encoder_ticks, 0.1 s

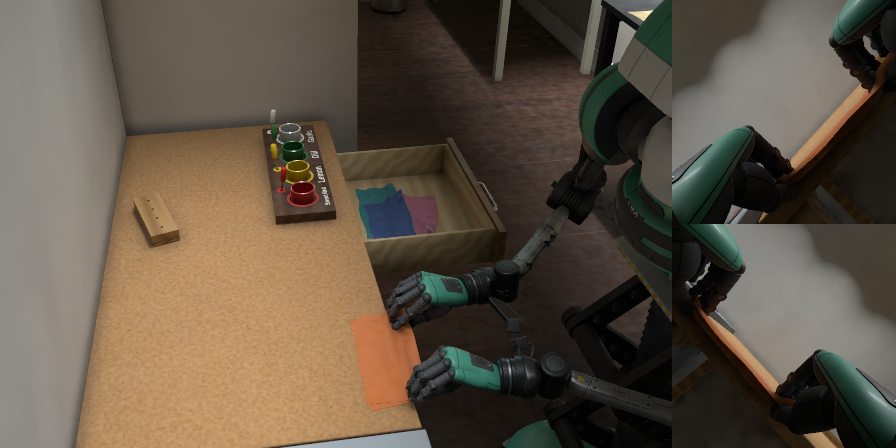R joints 7 28 -44 113 -68 -39 75, 509 -62 808, 79 0 -61, 59 25 77, 0, tips 15 37 125, 22 51 126, 4 53 126, -12 57 121, -28 55 109. L joints -5 21 -25 115 -67 -23 68, 513 112 812, 80 0 -60, -59 24 -77, 3, tips 15 -35 125, 21 -53 126, 4 -52 126, -12 -52 122, -28 -54 109. Torso joints 221. Base. Camera 749 1000 1763, -10 -82 -56, -99 13 -1
2129,2367,1552,3329,1277,1601,2905,0,15,37,125,22,51,126,4,53,126,-12,57,121,-28,55,109,1988,2286,1764,3360,1284,1787,2820,3,15,-35,125,21,-53,126,4,-52,126,-12,-52,122,-28,-54,109,221,0,0,2048

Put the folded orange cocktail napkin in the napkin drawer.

2129,2368,1553,3332,1279,1600,2902,0,15,43,125,21,47,125,4,48,126,-12,53,121,-28,50,109,1989,2288,1762,3364,1288,1784,2816,0,15,-43,124,21,-47,125,4,-48,126,-12,-48,122,-28,-50,109,221,0,0,2048
